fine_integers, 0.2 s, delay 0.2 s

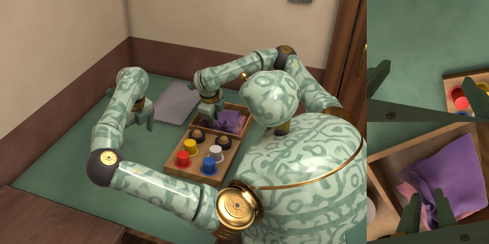R 565 -148 59, 8 -26 -96, 27 -92 27, 22. L 588 192 164, 10 0 -100, 0 -100 0, 110. Base. Camera -252 764 955, 59 -55 -59, -69 -72 -3
56453,-14791,5862,28407,4006,624,2195,58808,19194,16388,-31354,-45,-1547,10954,0,0,0

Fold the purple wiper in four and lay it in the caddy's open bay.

56186,-14227,7479,29172,4117,339,2195,58801,19201,16395,-31355,-47,-1548,11000,-10,-6,-3
